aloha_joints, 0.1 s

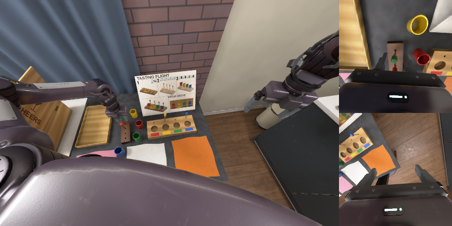R joints -29 135 37 115 -71 34 146, 438 -264 406, 0 0 -100, 0 -100 0, 110. L joints 88 70 -122 94 -56 -3 -46, 413 419 99, 0 0 -100, 36 -93 0, 45. Torso joints 856. Base. Camera 124 19 754, 53 14 -84, 25 -97 0
[1.542, 1.227, -2.130, 1.636, -0.984, -0.047, -0.802, 0.41, -0.503, 2.360, 0.650, 1.999, -1.239, 0.595, 2.551, 1.00, 0.856, 0.000, 0.000, 0.000]

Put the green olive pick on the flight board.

[1.542, 1.226, -2.129, 1.634, -0.985, -0.045, -0.803, 0.35, -0.503, 2.360, 0.650, 1.999, -1.239, 0.595, 2.551, 1.00, 0.856, 0.000, 0.000, 0.000]
